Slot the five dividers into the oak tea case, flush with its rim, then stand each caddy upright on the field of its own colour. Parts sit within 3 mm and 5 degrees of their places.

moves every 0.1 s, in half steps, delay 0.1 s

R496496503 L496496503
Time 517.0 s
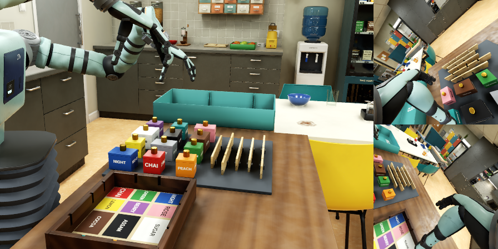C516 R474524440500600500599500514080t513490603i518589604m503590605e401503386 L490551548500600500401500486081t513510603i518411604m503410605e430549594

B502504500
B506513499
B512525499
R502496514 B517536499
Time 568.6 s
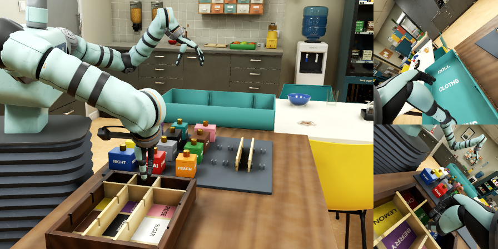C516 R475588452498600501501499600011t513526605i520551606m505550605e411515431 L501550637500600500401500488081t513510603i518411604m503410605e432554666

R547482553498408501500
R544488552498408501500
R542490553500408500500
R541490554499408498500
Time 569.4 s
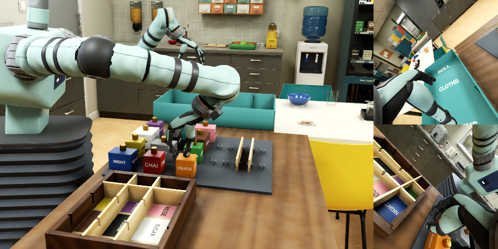C516 R496584474499600499402499517014t513526605i520553606m505552605e450524454 L501550637500600500401500488081t513510603i518411604m503410605e433554667

R542494551499408498500
R542496551499408498500
R541496549500408500500
R541498549500408500500
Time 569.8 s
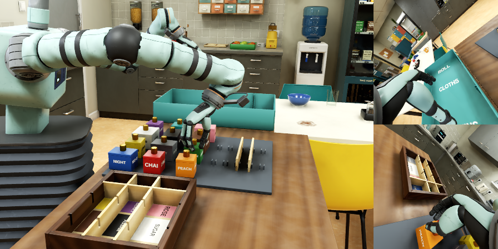C516 R506584485500600499414499449014t513526605i520553606m505552605e461518471 L501550637500600500401500488081t513510603i518411604m503410605e433554667

R541498549502410499500
R543498549502408499500
R543500549501408497500
R541500549501410497500
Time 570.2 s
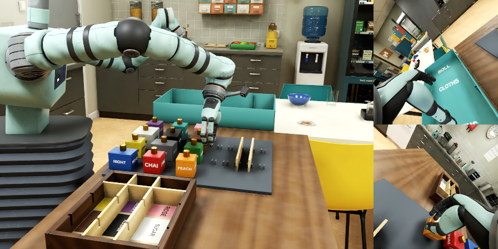C516 R516584496500600499468499405014t513526605i520553606m505552605e464515481 L501550637500600500401500488081t513510603i518411604m503410605e432554667

R541502549500410500500
R543502549502408499500
R543504549502408499500
R542506547502410499500e500518487
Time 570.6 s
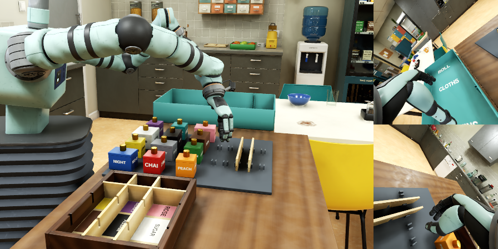C516 R526585507500600499537499407014t513526605i520553606m505552605e464513483 L501550637500600500401500488081t513510603i518411604m503410605e432554667

R542508547503412501500e498524481
R537510542502418499500
R532512536504430498500
R523512527504446498500
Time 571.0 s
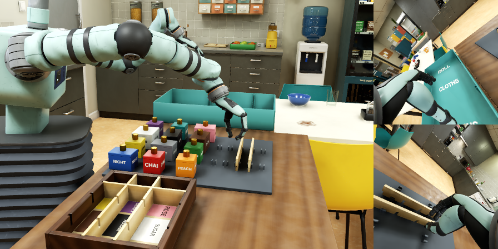C516 R535587518500600499586499449014t513526605i520553606m505552605e464516481 L501550637500600500401500488081t513510603i518411604m503410605e432554667

R517512518502462499500
R510512511502474499500
R505512506502482499500
R503508505502490499500
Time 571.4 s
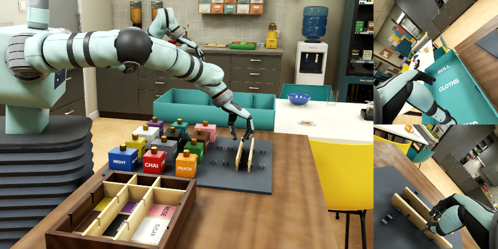C516 R538591522500600499597500474014t513526605i520553606m505552605e464520479 L501550637500600500401500488081t513510603i518411604m503410605e432554667

R501506502502494499500
R500506500
R497504499
hold
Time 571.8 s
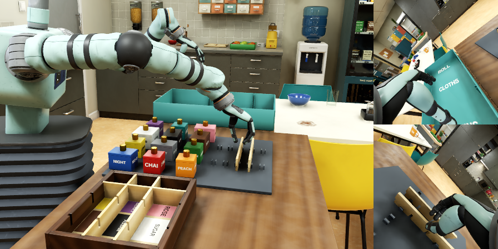C516 R539593522500600500598500478014t513526605i520553606m505552605e464522479 L501550637500600500401500488081t513510603i518411604m503410605e432554667

R497498499
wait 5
R496498497
hold
hold
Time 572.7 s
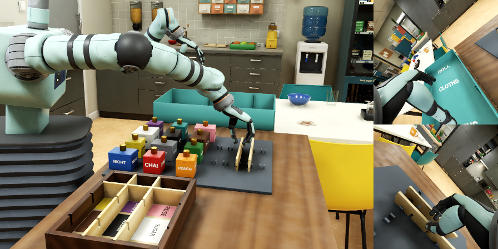C516 R539593522500600500598500478014t513526605i520553606m505552605e464522479 L501550637500600500401500488081t513510603i518411604m503410605e432554667

hold
R499502498
R499510498
R497518499
R497522499
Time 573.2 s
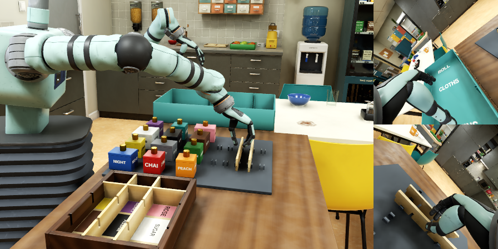C516 R539595522500600500598500478014t513526605i520553606m505552605e464523479 L501550637500600500401500488081t513510603i518411604m503410605e432554667

R497518499
R497510499
hold
hold
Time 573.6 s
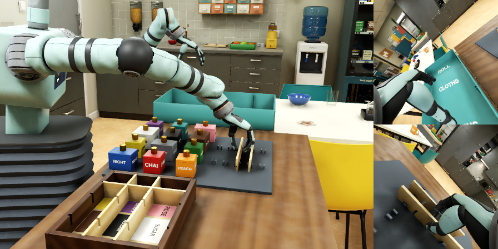C516 R539599522500600500598500478014t513526605i520553606m505552605e465526480 L501550637500600500401500488081t513510603i518411604m503410605e432554667

hold
hold
Rt500506500i500493500m500495500
hold
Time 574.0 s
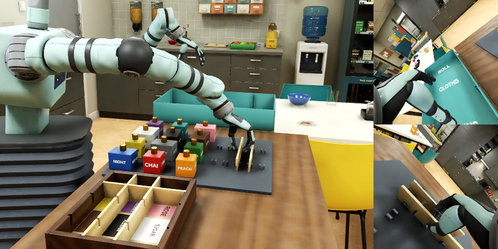C516 R539599522500600500598500478014t513526605i520553606m505552605e465526480 L501550637500600500401500488081t513510603i518411604m503410605e432554667

Rt500506500i500493499m500495500
Rt500506500i500493499m500495500
Rt500501500i500498500m500495500
Rt500505498i499497499m500499499
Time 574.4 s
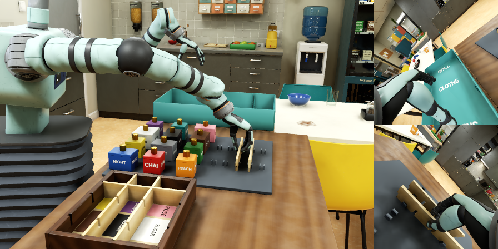C516 R539599522500600500598500478003t513531606i521546606m505546606e465526480 L501550637500600500401500488081t513510603i518411604m503410605e432554667

Rt501511496i498495498m500497498
Rt502517494i498493497m500495497
Rt502517493m500494496
Ri498491496m499493496
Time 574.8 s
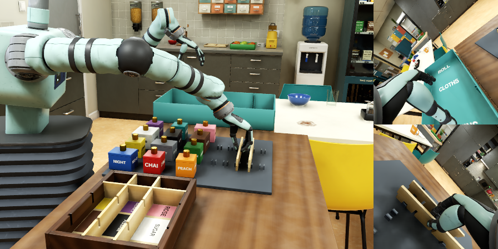C516 R539599522500600500598500478001t513532605i520546606m506546605e465526480 L501550637500600500401500488081t513510603i518411604m503410605e432554667

hold
Rt501515494
hold
hold
Rt503515495i499493498
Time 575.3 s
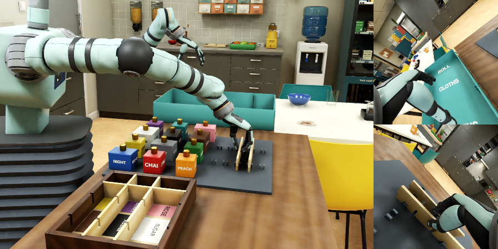C516 R539599522500600500598500478001t513533604i520546606m505546605e465526480 L501550637500600500401500488081t513510603i518411604m503410605e432554667

hold
hold
Ri498492497
Rt502515494
hold
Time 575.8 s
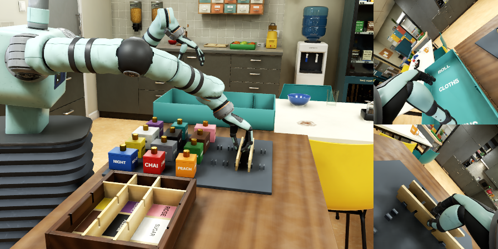C516 R539599522500600500598500478001t513533605i521546606m505546605e465526480 L501550637500600500401500488081t513510603i518411604m503410605e432554667

hold
hold
hold
R497470499
R495442498500504500500
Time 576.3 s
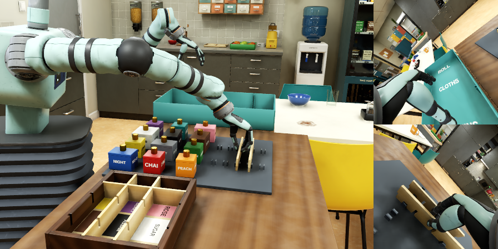C516 R539598522500600500598500478001t513533605i521546606m505546605e465526480 L501550637500600500401500488081t513510603i518411604m503410605e432554667

R486422489500518500500
R477414475501536502500
R466430461501562502500
R456454448500582500500
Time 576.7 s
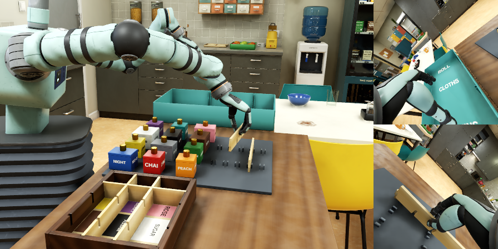C516 R536582518500600501591500459001t513533605i521546606m505546605e463516477 L501550637500600500401500488081t513510603i518411604m503410605e432554667

R453470442498588501500
R452480441498590501500
R451486441498592501500
R451490441499592503500
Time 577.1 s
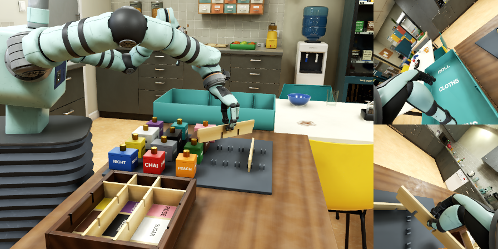C516 R526577505501600500546500411001t513533605i521546606m505546605e462509478 L501550637500600500401500488081t513510603i518411604m503410605e432554667

R451492441501592502500
R451496441498592501500
R451498441498590501500
R450498440498590501500e498518481
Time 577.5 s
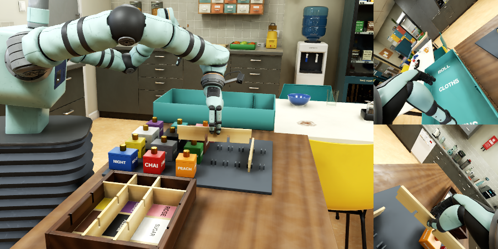C516 R516576493501600500479500402001t513533605i521546606m505546605e461507478 L501550637500600500401500488081t513510603i518411604m503410605e432554667

R450498440501592502500e494520472
R450498440501592502500e491520467
R450498440498590501500
R451500441498590501500
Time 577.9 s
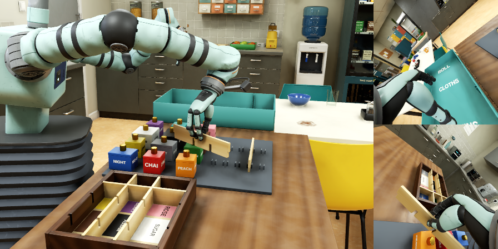C516 R506576480500600500421501438001t513533605i521546606m505546605e459510471 L501550637500600500401500488081t513510603i518411604m503410605e432554667

R451498441501592502500
R451498441501590502500
R451498441500590500500
R449498442500590500500
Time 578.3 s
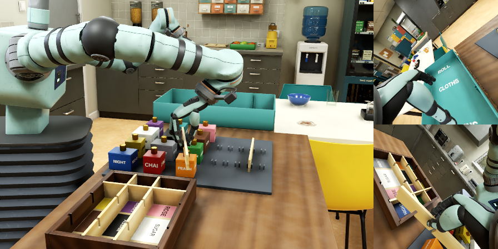C516 R496576467500600500400500503001t513533605i521546606m505546605e452514458 L501550637500600500401500488081t513510603i518411604m503410605e433554667

R449498442500588500500
R451498443500588500500
R451500443501590502500
R451502443501590502500
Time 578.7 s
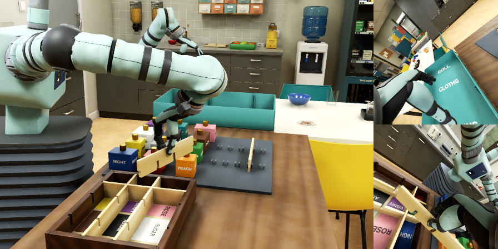C516 R485576453500600500425500566001t513533605i521546606m505546605e436518442 L501550637500600500401500488081t513510603i518411604m503410605e433554667

R450504446500588500500
R451504448500586500500
R458506453500576500500
R465508463500564500500
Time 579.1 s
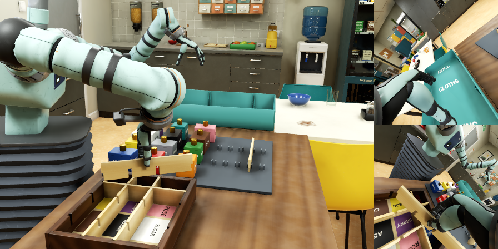C516 R475578441500600500482500598001t513533605i521546606m505546605e416515433 L501550636500600500401500488081t513510603i518411604m503410605e433554667

R474510472500548500500
R482510480502534499500
R487510486502524499500
R489510492500516500500
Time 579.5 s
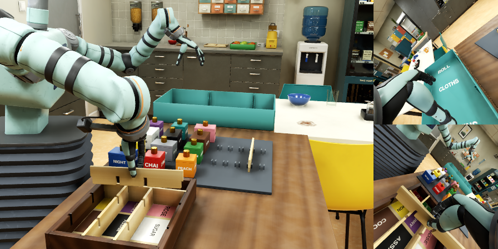C516 R470581435500600501516499599001t513533605i521546606m505546605e406510431 L501550637500600500401500488081t513510603i518411604m503410605e433554667

R492508497497508499500
R495506498499504498500
R496504500500502500500
R496504502
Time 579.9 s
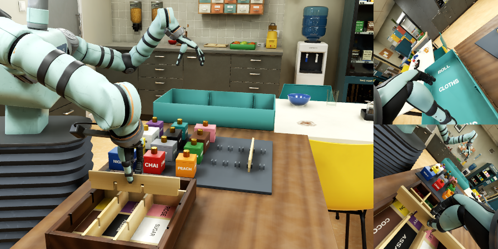C516 R469583433500600500522500598001t513533605i521546606m505546605e405509431 L501550637500600500401500488081t513510603i518411604m503410605e433554667

hold
hold
R499496503
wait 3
R497496504
hold
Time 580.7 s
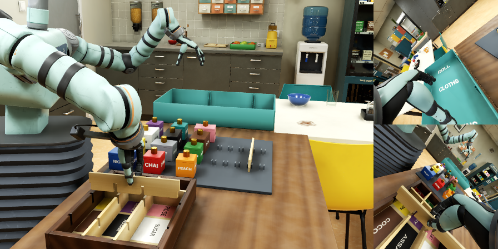C516 R469584434500600500522500598001t513533605i521546606m505546605e405510431 L501550637500600500401500488081t513510603i518411604m503410605e433554667

hold
hold
R499502503504500500500
R500508500509502500500
R500504500507502501500
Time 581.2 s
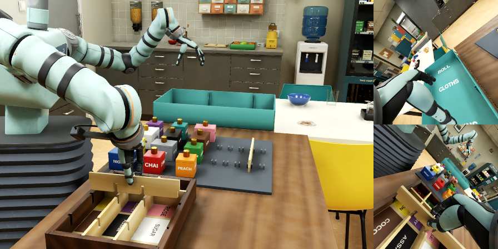C516 R469585434500600502522498598001t513533605i521546606m505546605e405510431 L501550637500600500401500488081t513510603i518411604m503410605e433554667

R498498501
hold
hold
hold
hold
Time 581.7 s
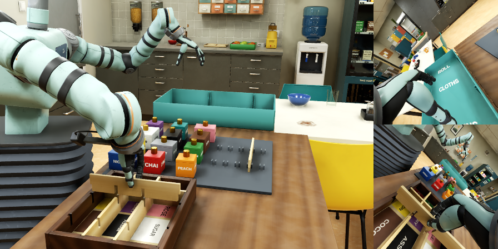C516 R470586434499600505523495597001t513533605i521546606m505546605e406511431 L501550637500600500401500488081t513510603i518411604m503410605e433554667

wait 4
R499498503501498502500
R500500500502498504500
R500504500502500504500
R499506503
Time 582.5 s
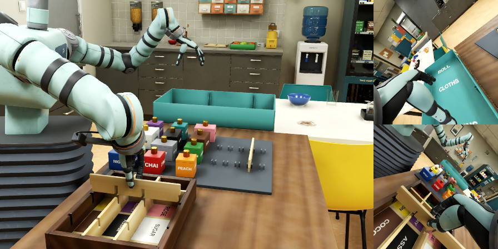C516 R470586434498600506522495597001t513533605i521546606m505546605e408512431 L501550637500600500401500488081t513510603i518411604m503410605e433554667

R496506502
R496506502
R496508502
R498508501
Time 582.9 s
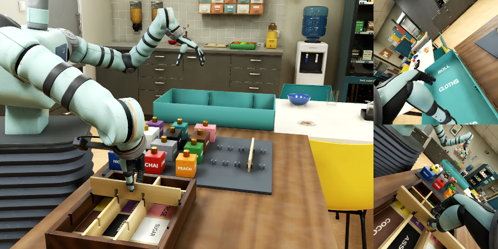C516 R470588434497600506523495597001t513533605i521546606m505546605e409513431 L501550637500600500401500488081t513510603i518411604m503410605e433554667

R498506501
R497506504
R497506504
R498506501
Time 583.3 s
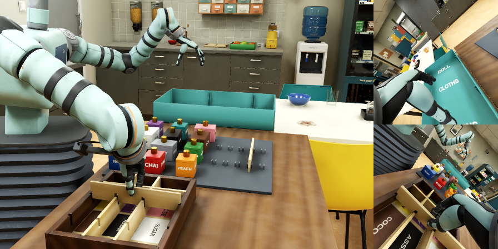C516 R470591434497600506523495597001t513533605i521546606m505546605e409514431 L501550637500600500401500488081t513510603i518411604m503410605e433554667

R496504502
R496502502
R499502503
R501504502
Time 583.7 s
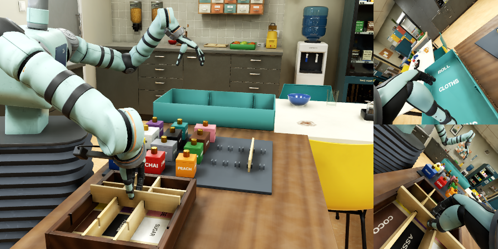C516 R470593434497600506523495597001t513533605i521546606m505546605e410515431 L501550637500600500401500488081t513510603i518411604m503410605e433554667

R499506503
R496506502499500498500
R496506502
R496506502500500496500
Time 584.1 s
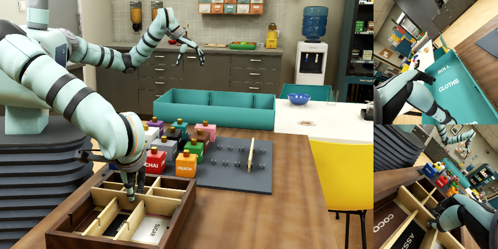C516 R470595434497600506523495597001t513532605i521546606m505546605e411516431 L501550637500600500401500488081t513510603i518411604m503410605e433554667

R496506502
R496506502
hold
R496500502
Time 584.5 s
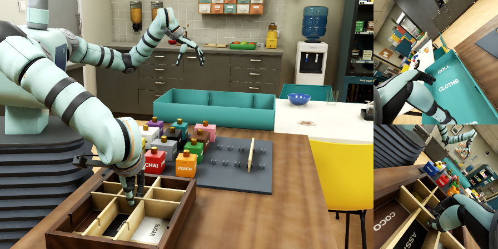C516 R470597434499600506522494597001t513532605i521546606m505546605e411516431 L501550637500600500401500488081t513510603i518411604m503410605e433554667

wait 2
R498496501t502513495i498494498m500494497
Rt501505498i499498499m500497499
R499494503t500499500i500501500m500501500
R497490504t500499500
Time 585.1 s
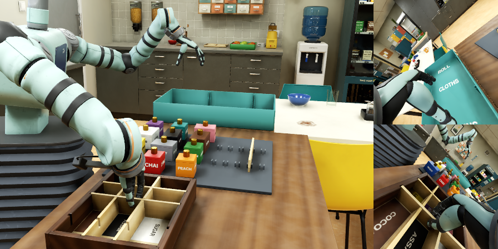C516 R470597434499600506523494597002t513532605i521546606m505546605e411516431 L501550637500600500401500488081t513510603i518411604m503410605e433554667

R497468504t500499500i500502500m500502500
R503448505500492500500t500498500i500502500m500502500
R521448526500462500500t500496500i500505500m500505500
R539460546498430501500t500496500i500505500
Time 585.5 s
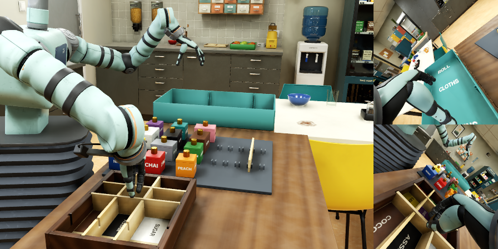C516 R471590435499600506516494599007t513529605i521549606m505549605e409514431 L501550637500600500401500488081t513510603i518411604m503410605e433554667

R551476558497414499500e591536524
R555484561499410498500i499502499
R553486561500408500500i499500499
R549490563498408501500
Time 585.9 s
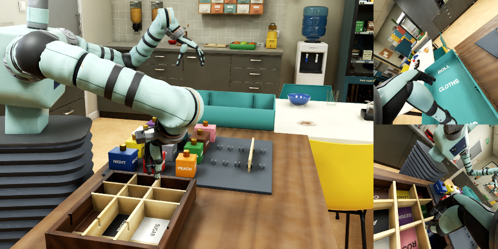C516 R482585447497600504453495588014t513526605i520553605m505553605e426521436 L502550637500600500401500488081t513510603i518411604m503410605e433554666

R549490563497406499500
R549492563499408498500m501500500
R551494562499408498500
R550494560499406498500
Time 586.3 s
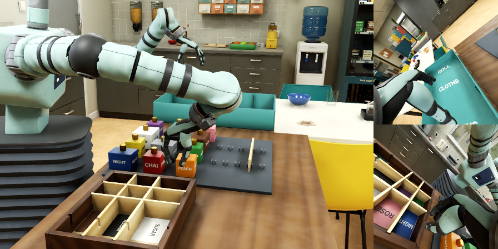C516 R494584460496600501407496536014t513526605i520553605m505553605e447523450 L501550637500600500401500488081t513510603i518411604m503410605e432554667

R550494560499406498500
R549494559499408498500
R548496559501408497500
R548498559501408497500
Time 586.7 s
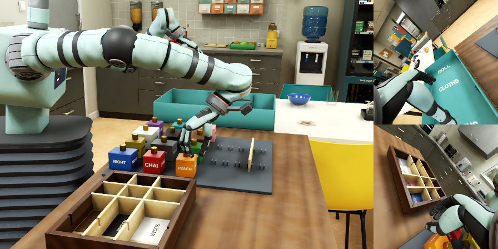C516 R506584473497600498406497466014t513526605i520553605m506553605e459519469 L501550637500600500401500488081t513510603i518411604m503410605e432554667

R549498559502408499500
R549496559502408499500
R549498559501408497500
R549500559501408497500
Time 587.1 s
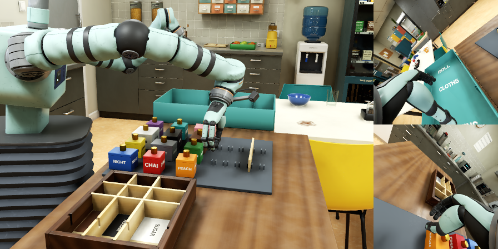C516 R517584486499600498451498413014t513526605i520553605m506553605e464516481 L501550637500600500401500488081t513510603i518411604m503410605e432554667

R549500559502408499500
R550502556502408499500
R550504556502408499500
R551504558503408501500
